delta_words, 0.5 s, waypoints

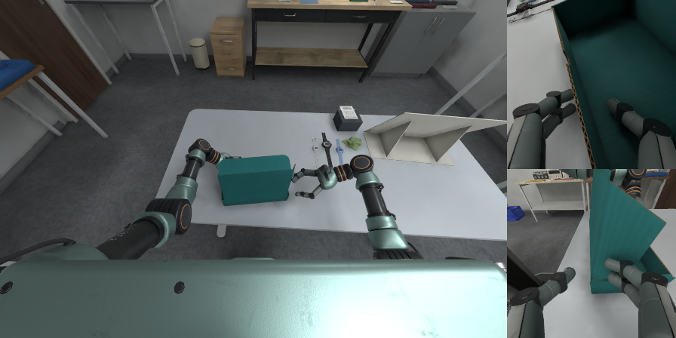R 174 610 307, -88 47 -8, -9 0 100, 43, tips 0 -32 145, 12 27 146, -12 31 147. L -63 715 442, 69 73 -1, -26 23 -94, 43, tips 0 30 145, 12 -31 147, -12 -30 147. Base. Head 0 57. Camera 741, 0 84 54, 100 0 0

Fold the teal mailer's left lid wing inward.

R left 6 away 4 tipaway 0 open 6t500500501i500511502m500499500 L left 2 down 10 near 3 tipaway 0 open 13t500512502i500500500m500500500 B500500500
